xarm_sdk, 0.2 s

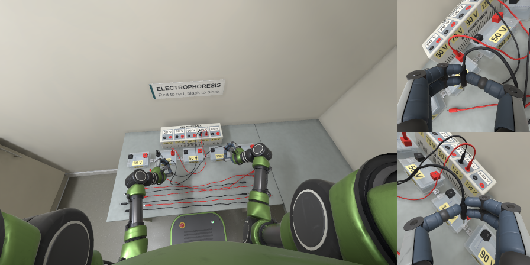R 499 -205 980, 72 41 -56, 68 -59 44, 6, tips 0 -12 128, 12 10 130, -12 11 130. L 452 147 947, 78 -30 -55, -60 -62 -51, 6, tips 0 12 128, 12 -11 131, -12 -11 131. Base. Camera 102 -7 1790, 55 -5 -84, -9 -100 0
right.set_servo_cartesian([498.7, -205.4, 979.5, 141.9, -44.8, 77.8])
right.set_gripper_position(40)
right.move_thumb(0.0, -12.4, 127.9)
right.move_index(11.5, 10.3, 130.1)
right.move_middle(-11.5, 10.8, 130.3)
left.set_servo_cartesian([452.1, 146.9, 947.0, -137.3, -41.4, -75.7])
left.set_gripper_position(38)
left.move_thumb(0.0, 11.9, 127.6)
left.move_index(11.5, -10.7, 130.7)
left.move_middle(-11.5, -11.0, 130.8)
base.move(0.0, 0.0, 0.0)

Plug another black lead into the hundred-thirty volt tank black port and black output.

right.set_servo_cartesian([532.5, -197.2, 993.1, 137.8, -54.7, 77.0])
right.set_gripper_position(0)
right.move_thumb(0.0, -8.8, 126.0)
right.move_index(11.5, 7.7, 128.9)
right.move_middle(-11.5, 8.4, 129.0)
left.set_servo_cartesian([465.0, 103.2, 958.9, -131.7, -52.9, -75.8])
left.set_gripper_position(0)
left.move_thumb(0.0, 8.5, 125.4)
left.move_index(11.5, -6.9, 128.7)
left.move_middle(-11.5, -7.2, 129.1)
base.move(-0.1, 0.0, 0.0)
